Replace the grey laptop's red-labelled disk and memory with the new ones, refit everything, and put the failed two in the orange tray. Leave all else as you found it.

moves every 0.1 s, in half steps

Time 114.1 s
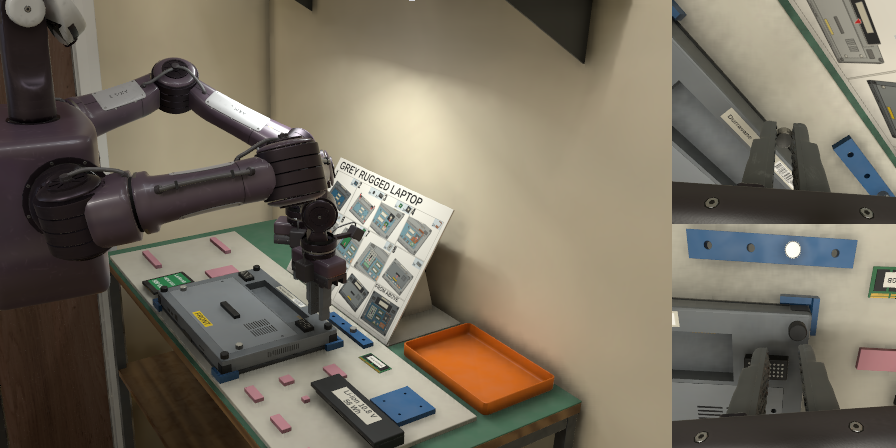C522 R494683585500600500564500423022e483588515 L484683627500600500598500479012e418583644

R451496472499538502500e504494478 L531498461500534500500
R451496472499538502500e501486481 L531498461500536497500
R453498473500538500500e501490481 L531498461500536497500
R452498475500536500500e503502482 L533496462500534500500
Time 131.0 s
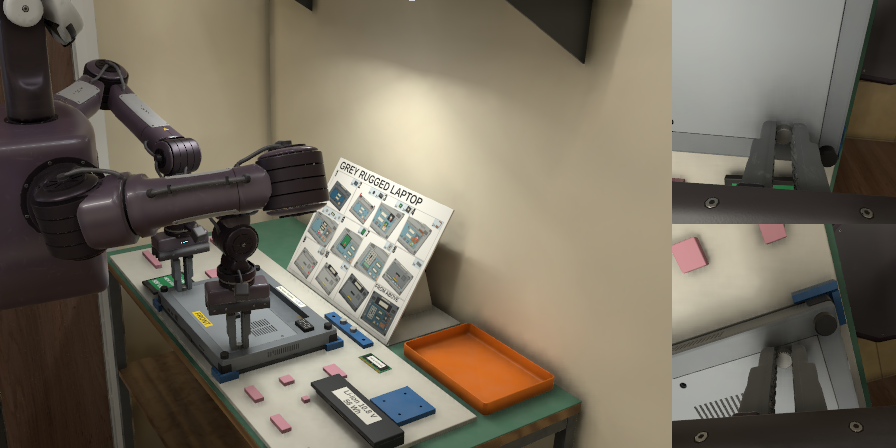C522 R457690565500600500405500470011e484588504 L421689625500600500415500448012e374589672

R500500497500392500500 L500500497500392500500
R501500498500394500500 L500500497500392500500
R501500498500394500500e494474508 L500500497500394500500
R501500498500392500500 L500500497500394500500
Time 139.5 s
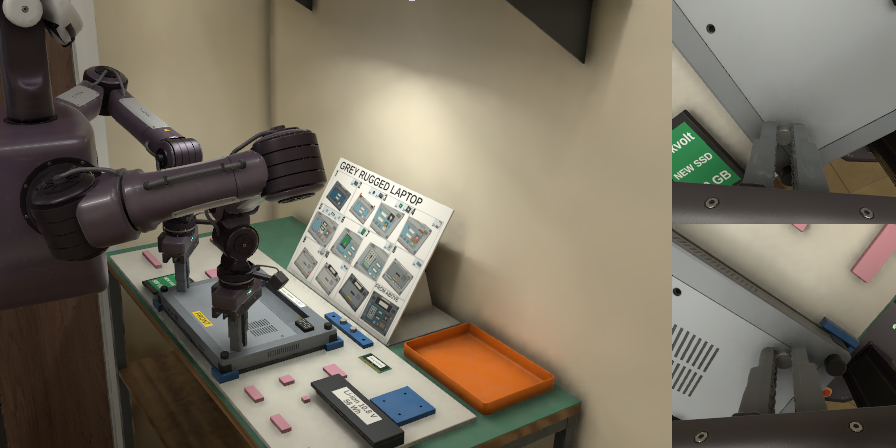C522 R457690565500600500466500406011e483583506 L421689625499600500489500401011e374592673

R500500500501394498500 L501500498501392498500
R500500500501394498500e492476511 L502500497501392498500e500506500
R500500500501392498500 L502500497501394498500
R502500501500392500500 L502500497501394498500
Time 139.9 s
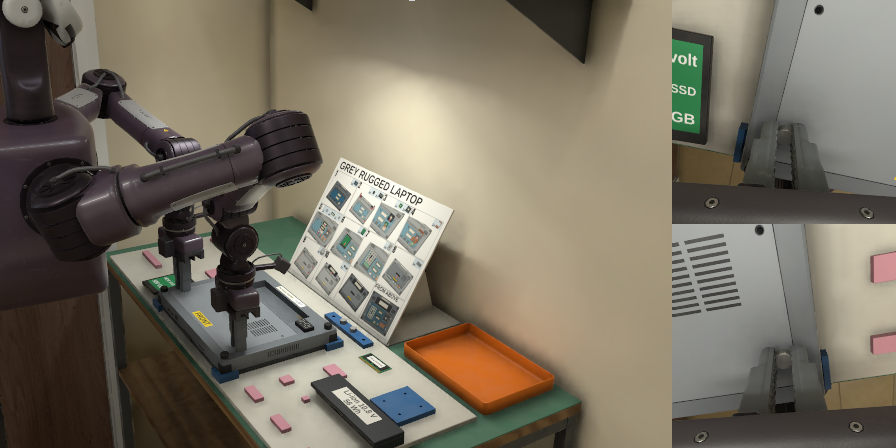C522 R457690564500600500545500410011e481578508 L421689625500600500564500423011e373594673

R502500501500394500500e492474511 L502500497501392498500
R500500503503394500500 L502500497501392498500
R500500503503392500500 L501500498500394500500e503504500
R500500503503394500500 L501500498500394500500
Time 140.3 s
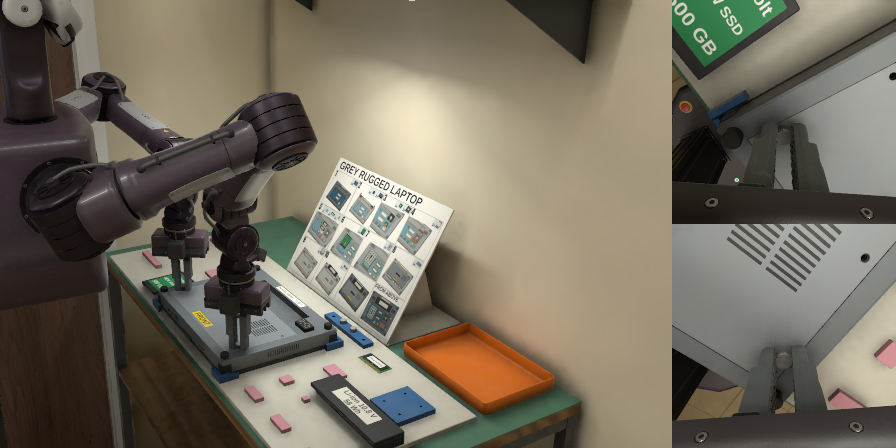C522 R457689564500600499598500480011e479573511 L421689625500600500600500503011e373596673

R499500502502394501500 L501500498500392500500
R499500502502392501500 L501500498500392500500e503506500
R499500502502392501500e495494504 L501500498500392500500e506492499
R499500502502394501500e504508495 L501500498500394500500e507486497
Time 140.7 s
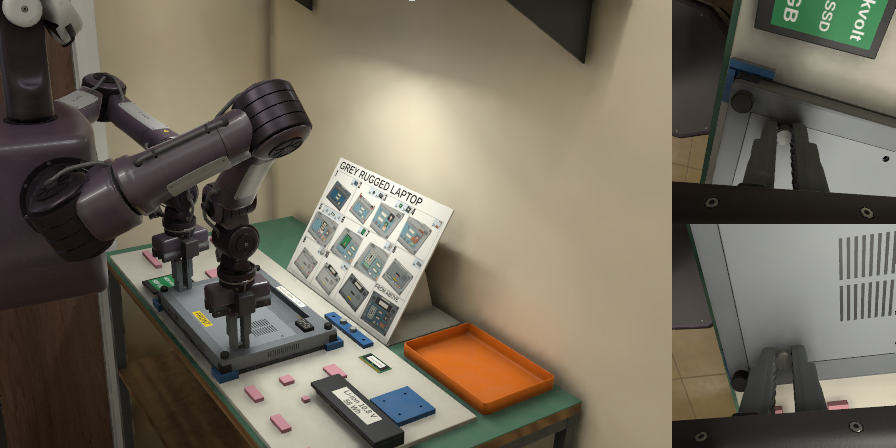C522 R457689564500600499587500549011e477569513 L421689625500600500573500568011e373596673

R499500502502394501500e505508496 L501500498500394500500
R499500502502394501500e499502504 L501500498500392500500
R497500500502392501500e502504497 L501500498501392498500
R497500500502394501500 L500500497501394498500
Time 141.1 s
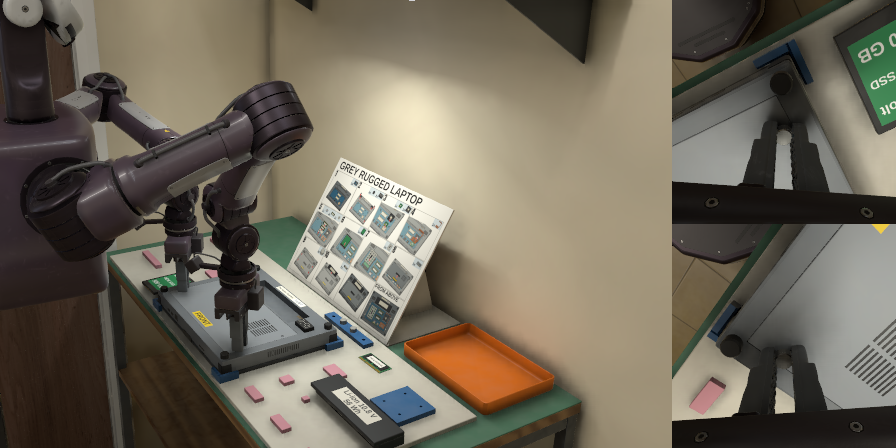C522 R457689564500600500515500599011e477569513 L421689625499600500492500600011e373596673

R497500500500404500500 L500500497501404498500
R497500500500420500511 L500500497501420498512
R497500500500454500500 L500500497501452498500
R497500500502484501500
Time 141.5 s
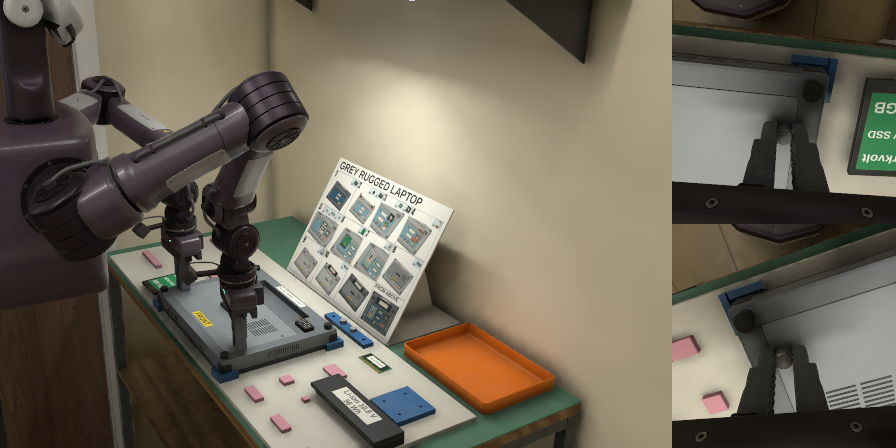C522 R457689565500600500468500595020e475567515 L421689625500600500446500584011e372598674

hold
L500500497
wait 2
L498498499500500500500
hold
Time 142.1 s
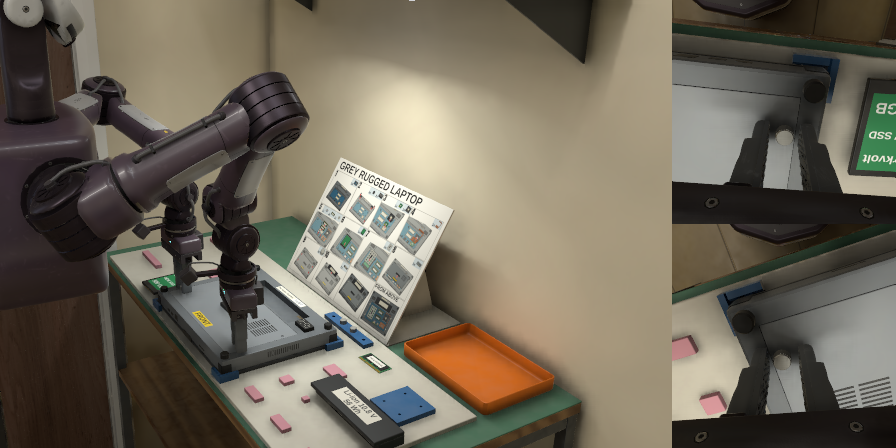C522 R457690565500600500468500595022e476567514 L421689625500600500446500584023e372598674

hold
hold
R500498497500534500500 L500500497500534500500e506490499
R500498497500568500500 L500500497500570500500
R500500497500590500500 L500498497500590500500
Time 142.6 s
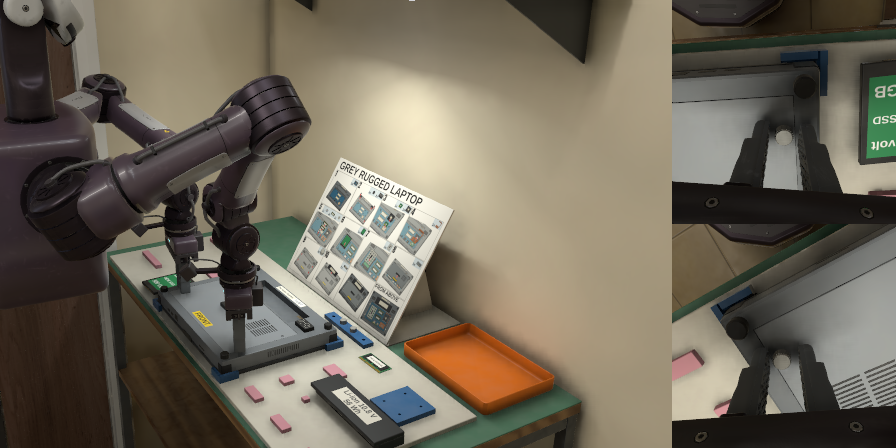C522 R457689565500600500493500600022e477568513 L421689625500600500470500595023e372596674

R498500499500602500500 L500498497500600500500
R498500499500606500500 L500498497500606500500e506488499
R500500497500606500500 L498498499500606500500
R500500497500606500500 L498498499500606500500
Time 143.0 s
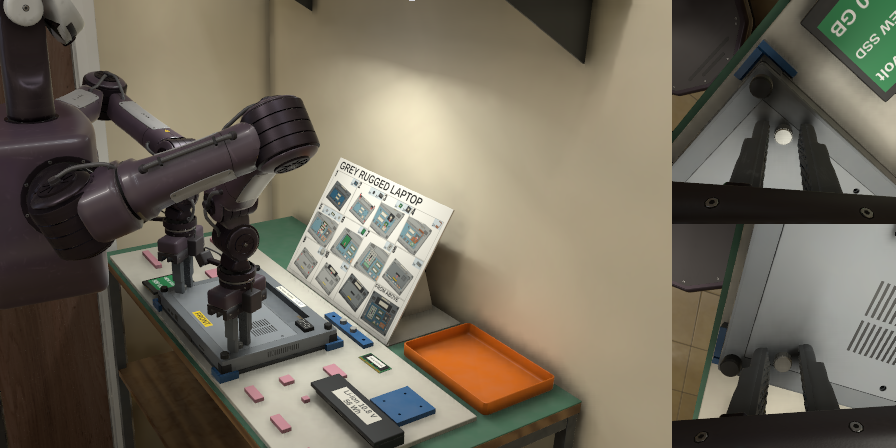C522 R457690565500600500565500576022e480574510 L421689625500600500545500589023e373595673

R500498497500608500500e508522489 L498500496500608500500
R498498499500608500500 L500500497500608500500
R498500499500606500500 L498498499501606498500e504488498
R500500497500606500500 L498498499501606498500
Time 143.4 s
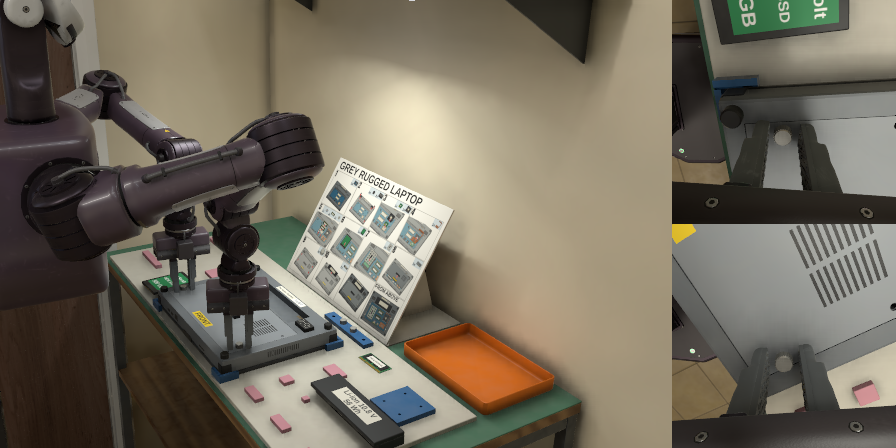C522 R457690565500600500600500505022e482580507 L421689625500600500596500529023e373594673

R498500496500606500500 L500498497500608500500
R498498499500606500500e507518490 L500498497500606500500
R498498499500608500500 L498498499500606500500
R498500499500608500500 L498498499500608500500e507488497
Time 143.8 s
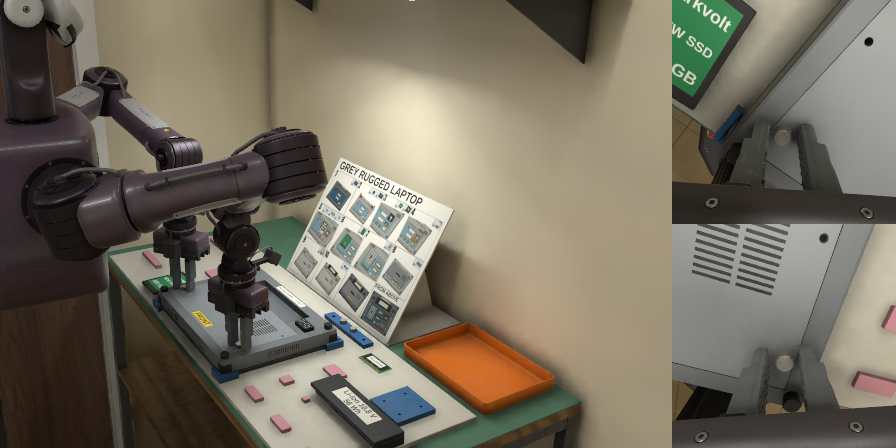C522 R457689565500600500573500431022e483584505 L421689625500600500587500451023e373592673

R500500497500606500500 L500500497500608500500
R500500497500606500500 L500498497501606498500
R498500499500606500500e504520495 L498498499500606500500e504490498
R498498499500606500500 L498498499500606500500
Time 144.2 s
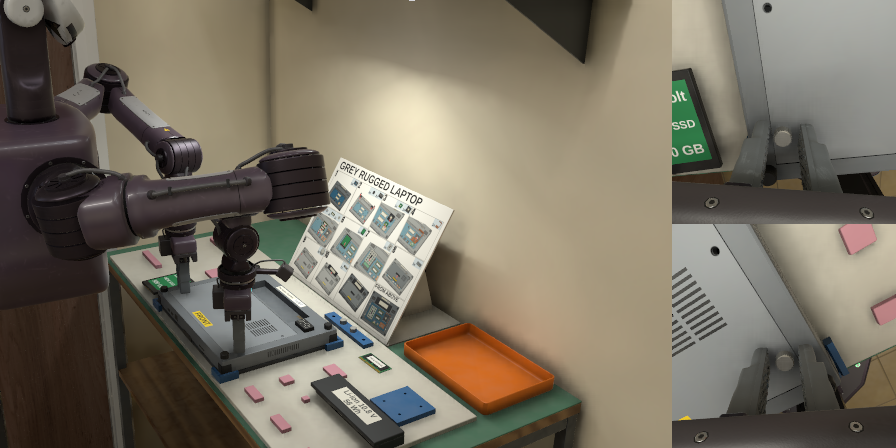C522 R457690565500600500501500400022e484590503 L421689625500600500524500403023e374590673

R498498499500608500500 L500498497500606500500
R500500497500608500500e502518497 L497500498500606500500e508488496
R500500497500606500500e499500504 L498500499500608500500
R500498497500606500500e498492506 L500498497500608500500
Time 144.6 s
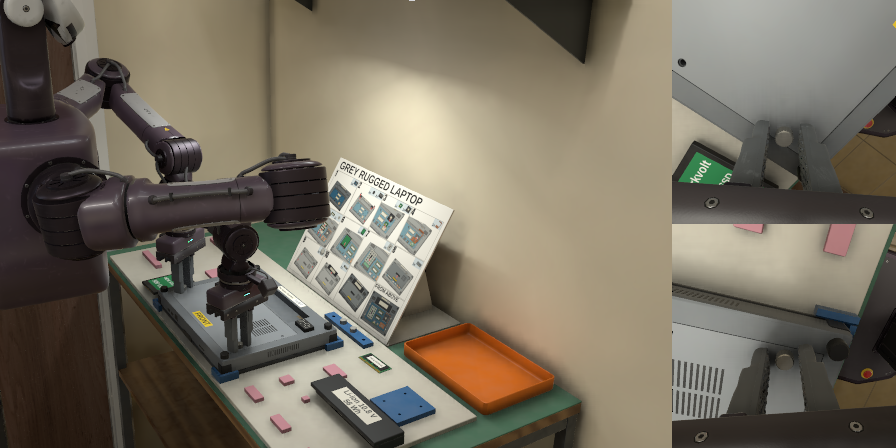C522 R457690565500600500428500431022e485592503 L421689625500600500446500416023e375587672

R498498499500606500500 L498498499500608500500
R498500499500606500500e501510498 L498498499500606500500e495510504
R500500497500608500500e500494500 L500498497500606500500
R498498499500608500500 L498500499500606500500
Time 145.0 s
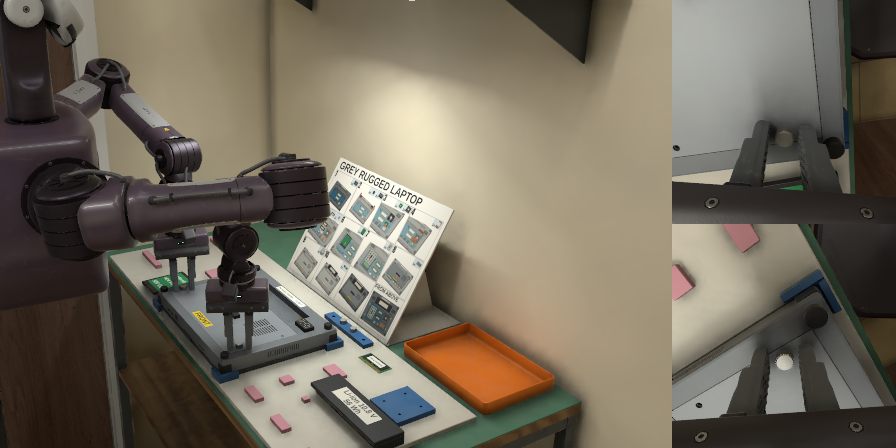C522 R457690565500600500400500504022e485592503 L421689625500600500402500481023e375588672

R498498499500604500477e502510497 L500498500500606500477
R500500497500596500500 L498498499500596500500
R500500497500580500500 L500498497500580500500
R498500499502546501500 L500500497500546500500
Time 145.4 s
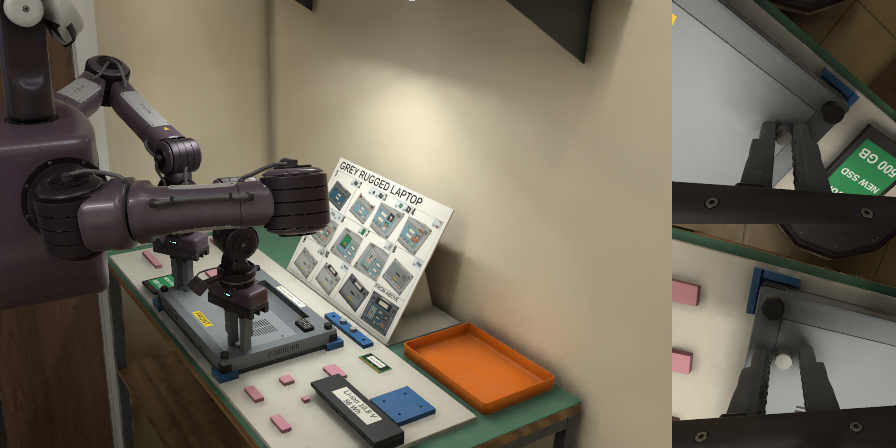C522 R457690565500600500423500564022e485595502 L421689625500600500410500544013e375586672

R498498499502516501500 L501500498500516500500
hold
hold
hold
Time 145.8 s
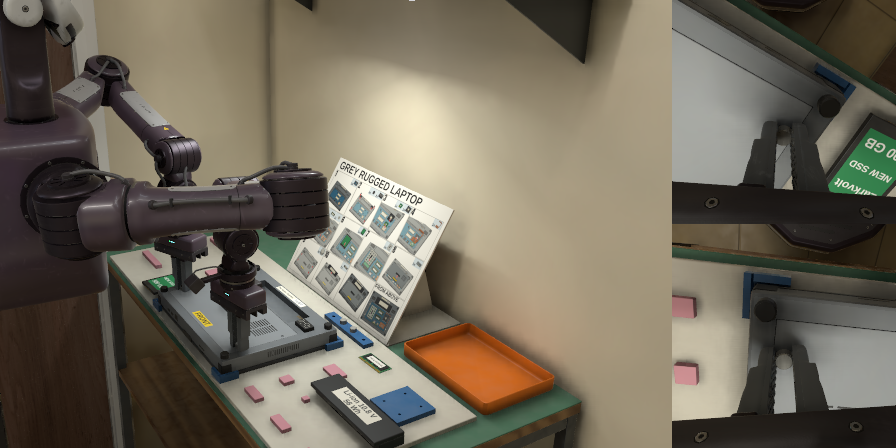C522 R457689565500600500432500574012e485596501 L421689625500600500417500556011e375586672

hold
hold
hold
R498500499500466500500e499490504 L502500497500464500500
R498500499500430500500 L502500497500430500500
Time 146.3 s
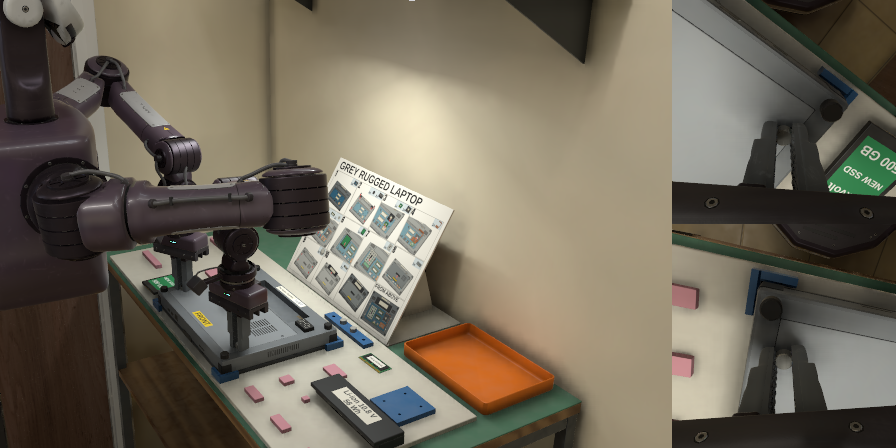C522 R457689565500600500420500560011e485595502 L421689625500600500409500541011e375587672

R498500499500410500500 L502500497501408498500
R498500499500400500500e499480509 L501500498501396498500e499508502
R498500499500394500500 L501500498500392500500
R498500499501392498500 L501500498500392500500
